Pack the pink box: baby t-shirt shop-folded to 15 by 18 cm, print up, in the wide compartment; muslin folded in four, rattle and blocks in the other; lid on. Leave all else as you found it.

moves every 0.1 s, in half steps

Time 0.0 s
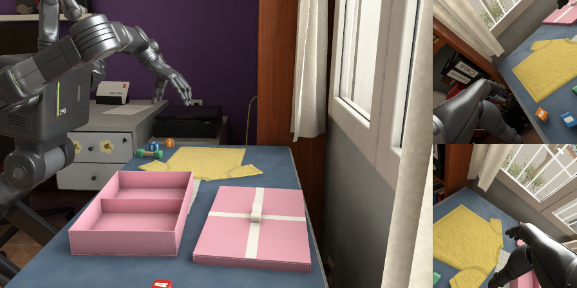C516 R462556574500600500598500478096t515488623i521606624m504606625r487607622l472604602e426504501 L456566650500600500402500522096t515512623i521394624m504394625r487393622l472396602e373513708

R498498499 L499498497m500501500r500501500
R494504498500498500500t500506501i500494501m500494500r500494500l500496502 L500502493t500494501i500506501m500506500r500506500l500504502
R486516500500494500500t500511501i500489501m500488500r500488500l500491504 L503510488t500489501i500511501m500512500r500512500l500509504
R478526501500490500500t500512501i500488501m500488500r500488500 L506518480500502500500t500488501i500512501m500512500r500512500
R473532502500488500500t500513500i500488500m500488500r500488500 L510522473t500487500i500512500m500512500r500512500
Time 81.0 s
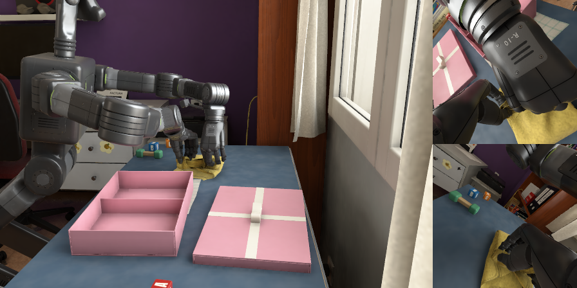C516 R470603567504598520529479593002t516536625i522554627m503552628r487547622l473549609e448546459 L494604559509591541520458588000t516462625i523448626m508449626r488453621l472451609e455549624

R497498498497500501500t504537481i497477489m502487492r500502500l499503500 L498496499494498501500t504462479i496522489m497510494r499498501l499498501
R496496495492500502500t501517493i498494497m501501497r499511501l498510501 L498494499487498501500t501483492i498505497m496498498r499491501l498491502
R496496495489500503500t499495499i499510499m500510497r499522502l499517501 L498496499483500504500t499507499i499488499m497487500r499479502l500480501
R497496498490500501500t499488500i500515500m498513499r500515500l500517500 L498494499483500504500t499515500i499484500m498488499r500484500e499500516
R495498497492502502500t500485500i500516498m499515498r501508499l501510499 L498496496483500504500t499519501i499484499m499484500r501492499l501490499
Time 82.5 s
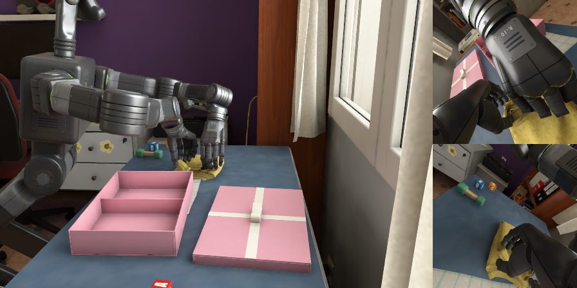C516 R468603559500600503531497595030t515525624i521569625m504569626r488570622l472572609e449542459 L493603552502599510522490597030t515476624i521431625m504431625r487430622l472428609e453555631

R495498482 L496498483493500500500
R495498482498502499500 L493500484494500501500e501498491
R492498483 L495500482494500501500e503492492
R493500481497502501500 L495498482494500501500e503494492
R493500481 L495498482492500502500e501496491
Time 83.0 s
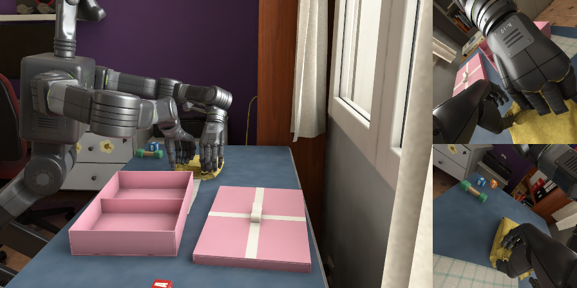C516 R466603554500600501533499594030t515524624i521569625m504569626r488570622l472572609e445542455 L492604547501600504522495598030t515476624i521431625m504431625r487430622l472428609e454555629

R495498482 L495498482493500500500e501496491
R493496484499502502500 L495496482493500500500e501494491
R493486489499504502500 L496486488497498501500e504484493
R493472493498506499500 L500472493e503478495
R492466497498506499500 L499466494500496500500e504478498
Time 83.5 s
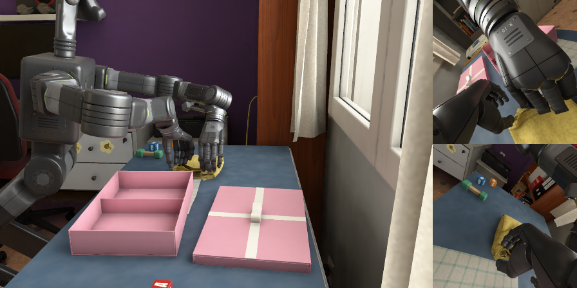C516 R465601550500600500536500593030t515524624i521569625m504569626r488570622l472572609e441540452 L492601542500600501521499598030t515476624i521431625m504431625r487430622l472428609e454552628

R492464497500506500500 L500464496500494500500e502480497
R493466496500506500500 L500464496500494500500e502480497
R493464496500506500500 L500462496498496499500
R492466497500506500500 L499466494500496500500
R492468497500506500500 L500468496500496500500
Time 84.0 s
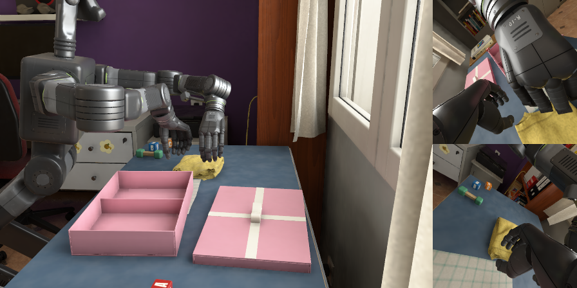C516 R464592549500600500541500591030t515524624i521569625m504569626r488570622l472572609e439537450 L492592541500600500516500599030t515476624i521431625m504431625r487430622l472428609e455547627

R496478500 L499478497
R497490501
hold
hold
Rt500495500i500505500m500505500r500505500l500505500 L509488527500494500500
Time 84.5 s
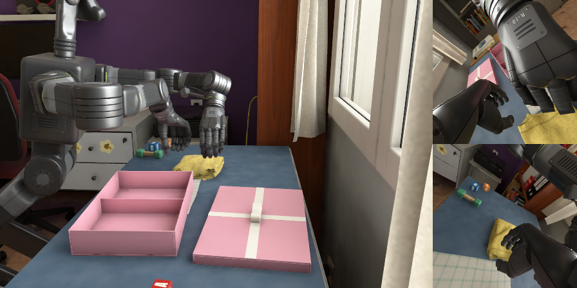C516 R463590548500600500542500591030t515524624i521569625m504569626r488570622l472572609e438536450 L492590541500600500515500599030t515476624i521431625m504431625r487430622l472428609e455546627

L522478552500488500500
L531472567500486500500
L531474564500488500500e496484540
L529474563500488500500e494482539
R499498502 L527474562500486500500
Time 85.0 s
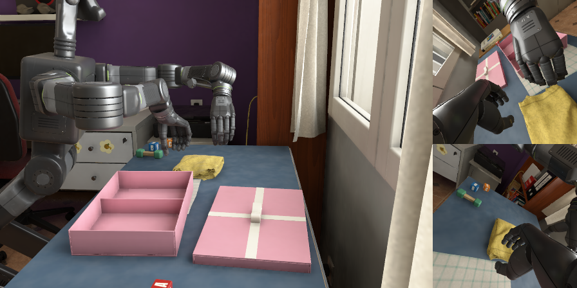C516 R463590549500600500542500591040t515519624i521574625m504574626r488575622l472577609e438536450 L501584557500600500503500600030t515476624i521431625m504431625r487430622l472428609e454542638

R506498513 L522480570500482500500
R513498527497500501500 L515490578500476500500
R518498535 L513494581500474500500
R520498536497500501500 L512494583500474500500e479492567
R519498533497500501500e534490533 L511492580500474500500e476490565
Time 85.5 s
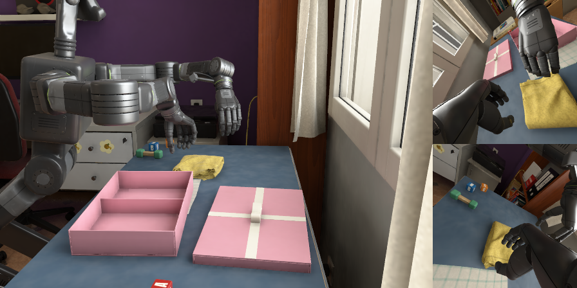C516 R468590556499600499542502591040t515519624i521574625m504574626r488575622l472577609e445535456 L505581577500600500481500598030t515476624i521431625m504431625r487430622l472428609e450541654

R519496531497500501500 L509492579500474500500e473492561
R518496532 L509492579500474500500e472494556
R519498533497500501500 L510494582500472500500
R523500535 L513494581500472500500
R526504538496498500500 L510494577500474500500
